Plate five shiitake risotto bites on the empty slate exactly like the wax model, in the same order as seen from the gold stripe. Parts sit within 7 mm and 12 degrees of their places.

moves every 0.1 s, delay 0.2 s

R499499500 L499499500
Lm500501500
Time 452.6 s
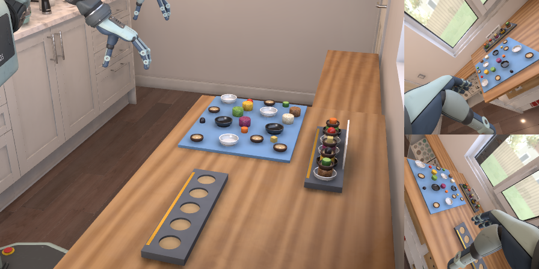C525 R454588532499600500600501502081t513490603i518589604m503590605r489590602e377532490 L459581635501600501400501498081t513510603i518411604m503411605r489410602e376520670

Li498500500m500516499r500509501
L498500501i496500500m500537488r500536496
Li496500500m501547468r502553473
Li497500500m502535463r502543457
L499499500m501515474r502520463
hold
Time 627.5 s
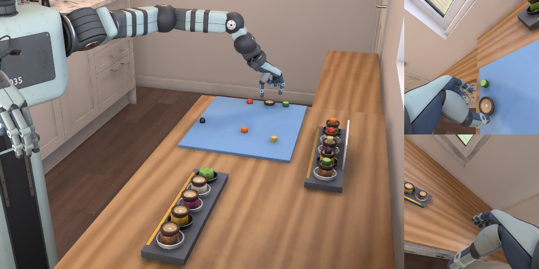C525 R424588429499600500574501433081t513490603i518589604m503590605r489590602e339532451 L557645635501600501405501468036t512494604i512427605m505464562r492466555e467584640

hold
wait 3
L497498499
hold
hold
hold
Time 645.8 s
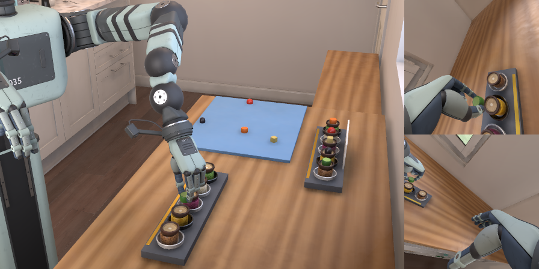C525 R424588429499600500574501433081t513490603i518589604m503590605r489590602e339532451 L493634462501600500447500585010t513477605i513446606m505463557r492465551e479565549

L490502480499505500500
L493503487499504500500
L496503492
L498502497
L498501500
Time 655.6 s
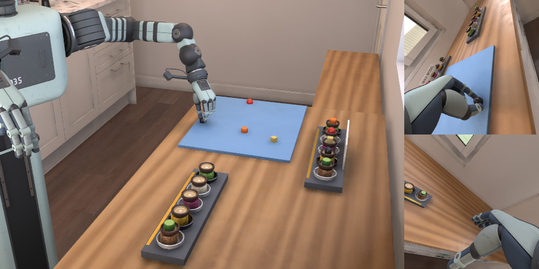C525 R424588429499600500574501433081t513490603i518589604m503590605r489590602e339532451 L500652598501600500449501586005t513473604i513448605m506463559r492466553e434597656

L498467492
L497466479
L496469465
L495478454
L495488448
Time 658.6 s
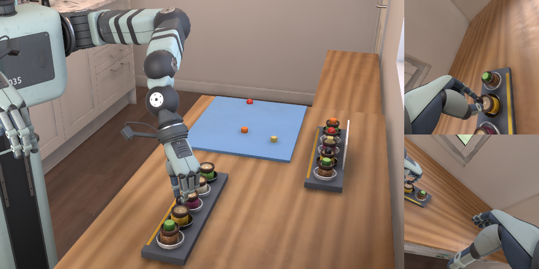C525 R424588429499600500574501433081t513490603i518589604m503590605r489590602e339531451 L490637463501600500449500586005t513473605i513448605m506463557r492465551e481569550

hold
hold
L500500502
hold
hold
L500499502
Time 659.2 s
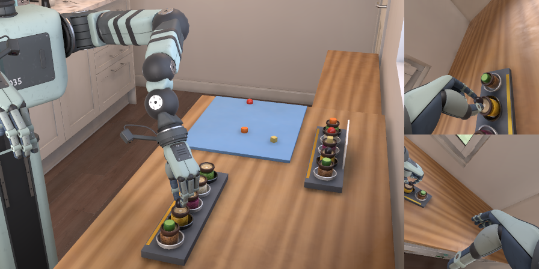C525 R424588429499600500574501433081t513490603i518589604m503590605r489590602e339532451 L490637462501600500449501586005t513473605i513448605m506463557r492465551e480569549

L500500503
hold
hold
L500499501
hold
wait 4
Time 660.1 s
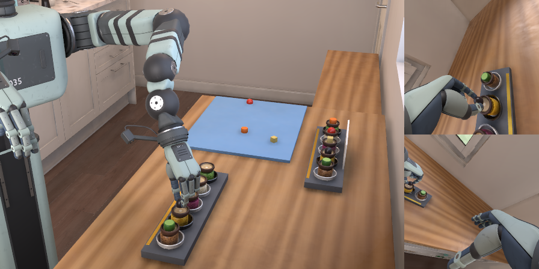C525 R424588429499600501574501433081t513490603i518589604m503590605r489590602e339532451 L490637462501600500449501586005t513473605i513448605m506463557r492465551e480569549

L500502503
L499505504
L499506504
L500504503t500496499i500504499
Lt500499500i500501500
L500501501t500501500i500499500
hold
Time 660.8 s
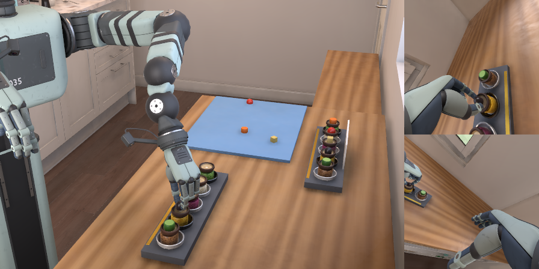C525 R424588429499600501574501433081t513490603i518589604m503590605r489590602e339532451 L490640463501600500449501586005t513473605i513448605m506463557r492465551e480570550

Lt500501500i500499500
Lt500501500i500499500
Lt500503500i500497500
Lt500506500i500495500m500500501r500500501
Lt500505500m500500502r500501503
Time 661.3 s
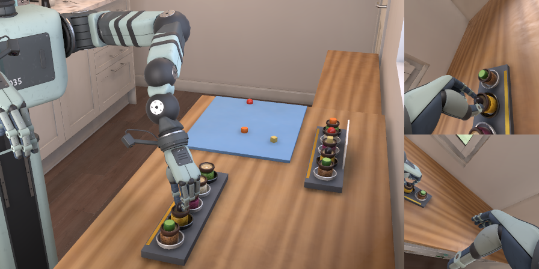C525 R424588429499600501574501433081t513490603i518589604m503590605r489590602e339532451 L490640463501600500449501586008t513475605i513446606m506463557r492465551e480571550

Lm500499503
L500498502m500500502r500501503
L500494502m500500502
L500488502
L503483507m500500502
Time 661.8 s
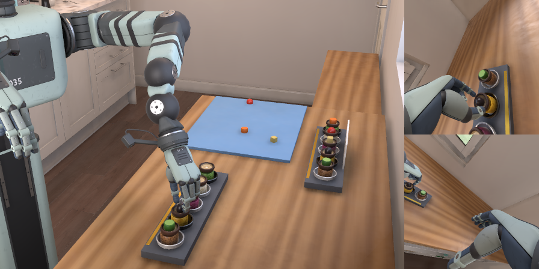C525 R424588429499600501574501433081t513490603i518589604m503590605r489590602e339532451 L490640463501600500449501586016t513480605i513441606m506463560r492466554e480570550

L508481514t500501500i500499500
L515486527t500502500i500498500
L522491538500499500500e515497536
L526496544e515501540
L527498545500499500500e513503542
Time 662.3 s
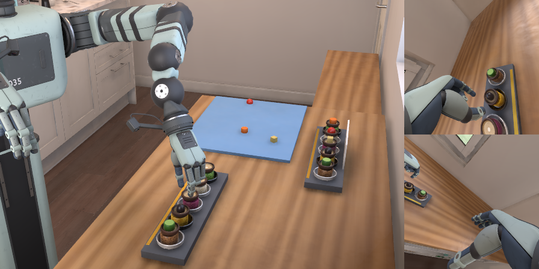C525 R424588429499600501574501433081t513490603i518589604m503590605r489590602e339532451 L494632469501600500449501586017t513481605i513440606m506463562r492466555e483566557

L527499545500499500500
L526499544500499500500
L526500545500499501500
L526499544500499501500
L527499545500499500500
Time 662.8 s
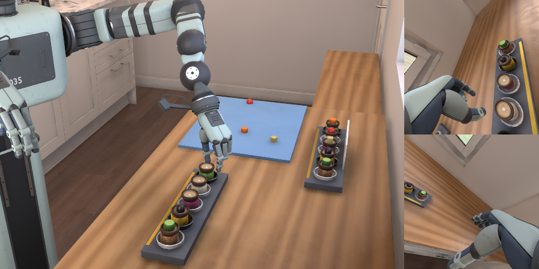C525 R424588429499600500574501433081t513490603i518589604m503590605r489590602e339532451 L507632490501600500447501585019t513482605i513439606m506463562r492466555e489566580

L526499544500499500500e497507537
L526500545500498500500e496508533
L527499544e495507529
L526499543
L526499544500499500500
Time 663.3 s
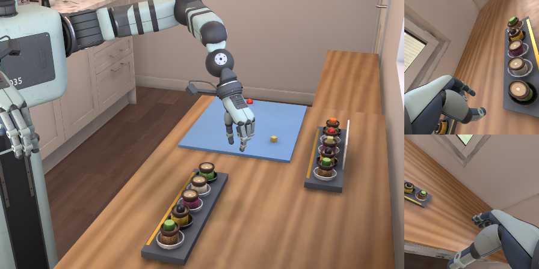C525 R424588429499600501574501433081t513490603i518589604m503590605r489590602e339532451 L523632517501600499445501583019t513482605i513439606m506463562r492466555e488569602

L526499544
L526500544501499499500
L526502544501498499500
L525505543
L523510539500499500500
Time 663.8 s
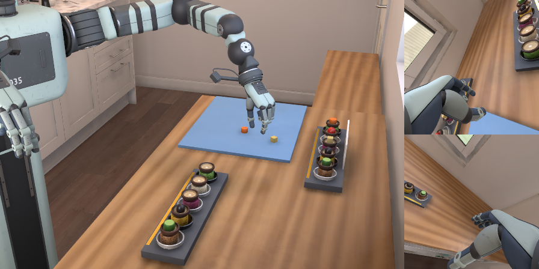C525 R424588429499600500574501433081t513490603i518589604m503590605r489590602e339532451 L538632541501600499443501582019t513482605i513439606m506463562r492466555e484571616

L520514533500499500500
L515518526
L510520519500499500500
L505517511
L502513506500499499500
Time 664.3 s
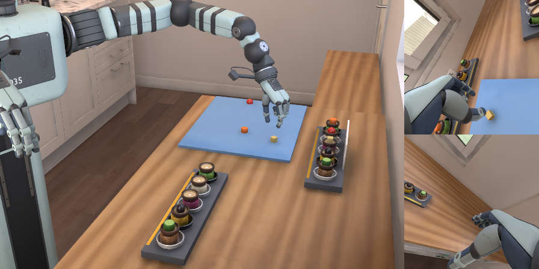C525 R424588429499600500574501433081t513490603i518589604m503590605r489590602e339532451 L550638561501600500442501581019t513482605i513439606m506463562r492466555e482574620

L500509503
L499505502
hold
L499500500
hold
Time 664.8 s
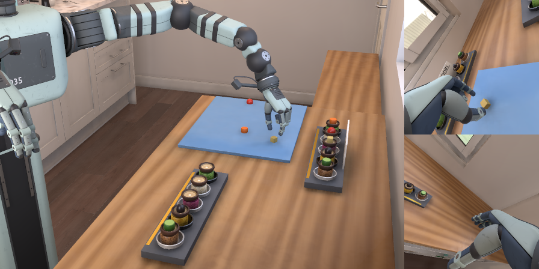C525 R424588429499600500574501433081t513490603i518589604m503590605r489590602e339532451 L552646565501600500441501580019t513482605i513439606m506463562r492466555e482576620

hold
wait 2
L498498499
L497497498
hold
hold
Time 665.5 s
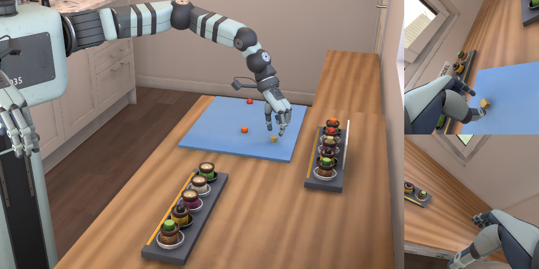C525 R424588429499600500574501433081t513490603i518589604m503590605r489590602e339532451 L552646564501600500441501580019t513482605i513439606m506463562r492466555e482576620

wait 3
L498504501t500497500i500502500
L498510501500499500500t500494499i500505499m500500498r500500499
L498511501t500498500i500502500m499500500r500499500
L499509501500499500500t500497499i500503499r500499500
L499507501t500497499i500504499m500500499r500500498
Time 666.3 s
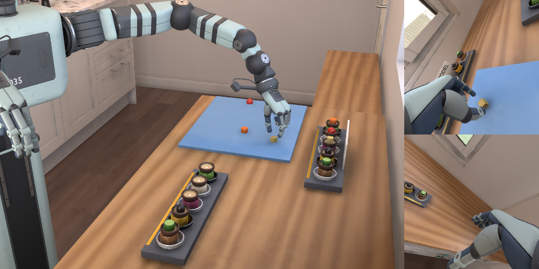C525 R424588429499600500574501433081t513490603i518589604m503590605r489590602e339532451 L551647564501600500440501580017t513481605i513440606m506463562r492466555e482577620

L498503500t500498500i500502500m500500501r500501500
L498500499t500498501i500502501m500500501
Lt500498501i500502501
Lt500496500i500504500
Lt500495500i500506500
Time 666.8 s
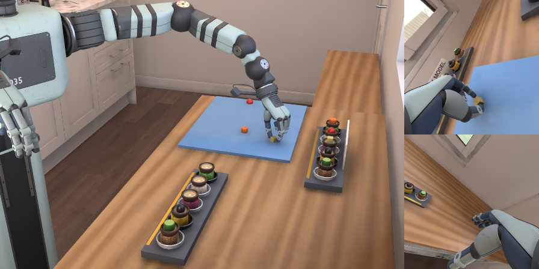C525 R424588429499600500574501433081t513490603i518589604m503590605r489590602e339532451 L551651564501600500439501580010t513476604i513444605m505464562r492467555e482578620

Lt499495500i500506500
Lt500499499i500502499
Lt500496498i500504498m500500498r500499499
Li501504498m500500497r500500498
L499498501t501494499i501505499r500500498
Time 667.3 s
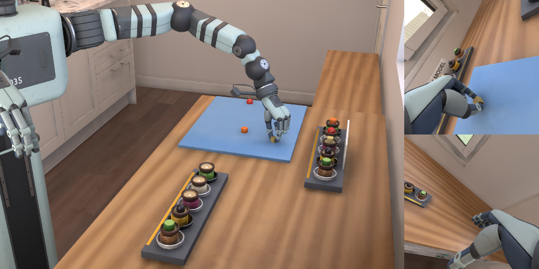C525 R424588429499600500574501433081t513490603i518589604m503590605r489590602e339532451 L551651564501600500439501580005t513473605i513448606m505463563r492467555e482578620

L499491500m500500497r500500498
L498483500
L497473497500498500500
L494466493500496500500t500495499m500500499r500499499e498493504
L486464481500494500500e499494501
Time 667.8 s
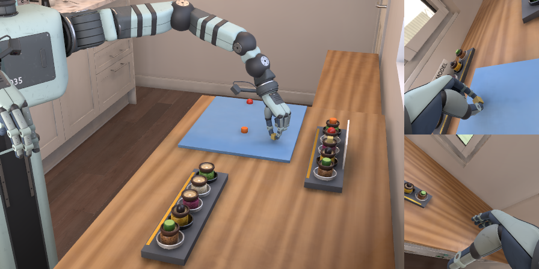C525 R424588429499600500574501433081t513490603i518589604m503590605r489590602e339532451 L551648565501600500439501580004t513472605i513449606m505463559r492466552e482577620

L478468469500493500500
L473477459500492500500
L469488455501492500500
L468496454501492500500
L468498454500492500500
